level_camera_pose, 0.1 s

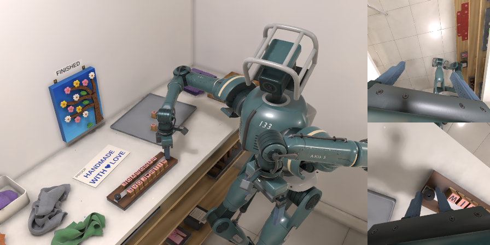R -93 1083 1253, 0 100 0, 15 0 -99, 33. L 201 763 664, 0 100 0, -48 0 88, 110. Base. Camera 1927, -1 59 81, 100 1 0
R477771563500600500515500401033 L550691416500600500452500588110 B500500500

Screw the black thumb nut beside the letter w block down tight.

R477771563500600500541500409014
